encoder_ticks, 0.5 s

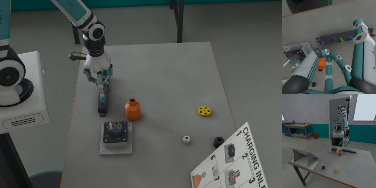R joints -19 9 142 1 29 7, 370 110 132, 1 1 -100, 98 19 1, 2, tips 0 -7 146, 94 -31 143, 6 8 146, -6 9 147, -99 -32 140. Torso joints 705. Base. Camera 262 -932 1035, 18 70 -69, 96 -28 -3
1831,2146,3660,2056,2378,2132,2,0,-7,146,94,-31,143,6,8,146,-6,9,147,-99,-32,140,705,0,0,2048

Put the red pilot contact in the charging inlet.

2040,2050,3673,2054,2469,2084,5,0,13,132,89,-29,145,-6,-6,134,7,-8,133,-96,-31,142,705,0,0,2048
